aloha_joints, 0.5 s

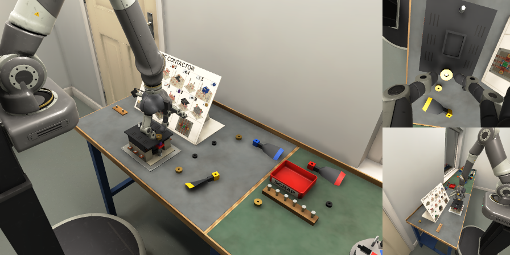R joints 5 31 -14 135 20 20 -60, 411 -120 131, 0 0 -100, 97 23 0, 31, tips 0 -28 176, 30 125 157, 0 26 178, -30 125 157. Torso joints 825. Base. Camera -90 -890 831, 52 60 -60, 75 -66 -1
[0.093, 0.537, -0.251, 2.348, 0.347, 0.344, -1.044, 0.21, 0.000, -0.028, 0.176, 0.030, 0.125, 0.157, 0.000, 0.026, 0.178, -0.030, 0.125, 0.157, 0.825, 0.000, 0.000, 0.000]

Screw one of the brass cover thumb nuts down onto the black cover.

[0.253, 0.562, -0.080, 2.342, 0.096, 0.282, -1.561, 0.21, 0.000, -0.028, 0.176, 0.030, 0.124, 0.158, 0.000, 0.026, 0.178, -0.030, 0.125, 0.157, 0.825, 0.000, 0.000, 0.000]
